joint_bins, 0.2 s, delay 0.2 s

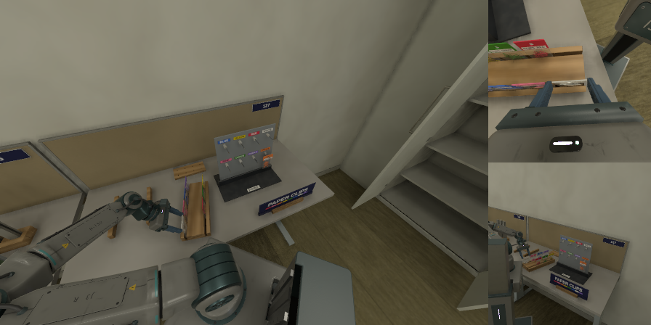R joints -43 71 -73 126 46 58 87, 343 -153 106, -47 -31 -83, -54 84 -1, 69. Torso joints 610. Base. Head -69 43. Camera -47 72 787, 26 -69 -68, -94 -35 0

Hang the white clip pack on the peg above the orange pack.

129 128 129 128 129 127 127 160 128 128 128 128 128 128
